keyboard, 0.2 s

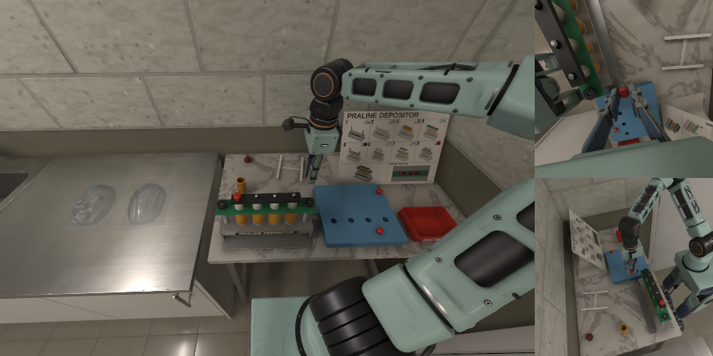R 132 436 414, 1 100 1, -3 -1 100, 21. Base. Camera 646, 0 74 68, 100 0 0

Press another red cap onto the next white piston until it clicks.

> a37 r23 s19 x10
